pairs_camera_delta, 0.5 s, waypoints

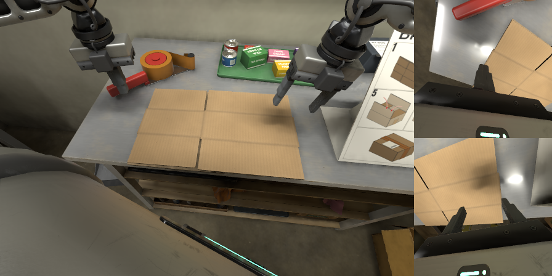R 207 -81 433, -16 54 83, 98 17 8, 80. L -214 -127 476, 4 58 81, 99 -13 5, 0. Base. Head 26 56. Camera 1251, 0 -56 -83

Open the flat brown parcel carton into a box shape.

R: position x=+16 y=-1 z=-5 rotation rx=+0.1 ry=-0.8 rz=+0.5 | L: position x=+0 y=+13 z=-15 rotation rx=+2.0 ry=+6.1 rz=+12.2 | base forward=+0 left=+0 turn_left=+0.0 | head pan=-0.2 tilt=-0.1
